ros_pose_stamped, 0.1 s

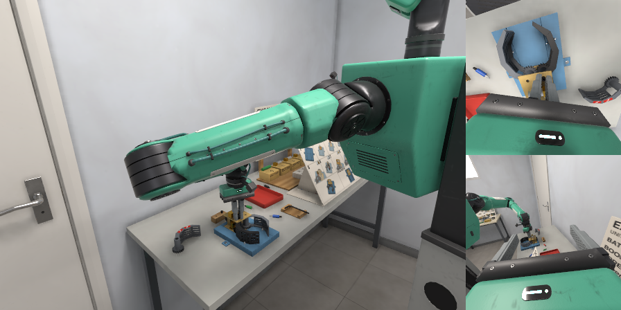R 583 -147 435, -7 100 -7, 100 7 5, 110. L 363 365 81, 0 -1 -100, 8 100 -1, 9. Base. Camera -344 689 546, 87 -39 -30, -42 -91 -5
right_pose: {position: {x: 0.5825, y: -0.1466, z: 0.4350}, orientation: {x: -0.484, y: -0.548, z: -0.478, w: 0.486}}
right_gripper: {position: 0.1100}
left_pose: {position: {x: 0.3631, y: 0.3651, z: 0.0808}, orientation: {x: 0.038, y: 0.999, z: -0.006, w: 0.000}}
left_gripper: {position: 0.0088}
base: {forward: 0.0000, left: 0.0000, turn_left: 0.000}

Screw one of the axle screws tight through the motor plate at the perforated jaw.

right_pose: {position: {x: 0.5825, y: -0.1467, z: 0.4350}, orientation: {x: -0.484, y: -0.548, z: -0.478, w: 0.486}}
left_pose: {position: {x: 0.3631, y: 0.3650, z: 0.0810}, orientation: {x: 0.064, y: 0.998, z: -0.006, w: 0.000}}
left_gripper: {position: 0.0000}
base: {forward: -0.0001, left: -0.0002, turn_left: 0.000}
